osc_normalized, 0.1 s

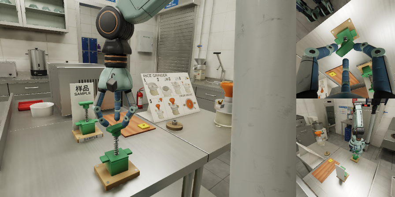R 277 257 180, -1 1 -100, 77 64 0, 42, tips 0 -29 147, 26 14 147, -25 15 147. Base. Camera -150 365 356, 87 -42 -24, -43 -90 4

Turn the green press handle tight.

[0.000, 0.010, 0.002, 0.003, 0.007, 0.340, 0.41, 0.000, 0.000, 0.000, 0.000, 0.000, 0.000, 0.000, 0.000, 0.000, 0.000, 0.000, 0.000]
